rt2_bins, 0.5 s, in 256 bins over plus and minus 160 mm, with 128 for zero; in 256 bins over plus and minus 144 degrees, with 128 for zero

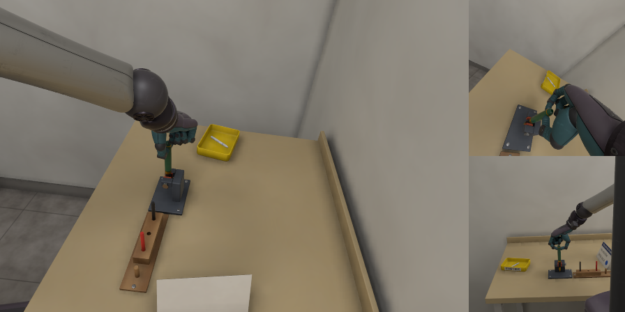R 590 129 138, 2 4 -100, 48 88 5, 3, tips 17 33 107, 20 58 108, 6 44 67, -10 40 59, -21 40 53. Camera 566 -447 582, 23 76 -61, 97 -20 12

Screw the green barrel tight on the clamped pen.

0 127 127 127 128 128 101 255 128 128 128 128 128 128 128 128 126 128 130 126 128 129 126
